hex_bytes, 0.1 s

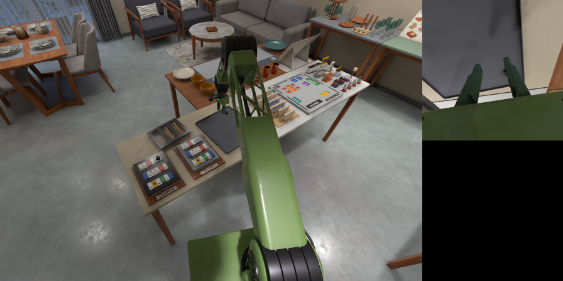R 70 899 1063, 0 100 0, -59 0 81, 44. Head -11 49. Camera 987, 0 75 66, 100 0 0

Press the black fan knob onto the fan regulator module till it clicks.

6FF8608498008007D7944800800
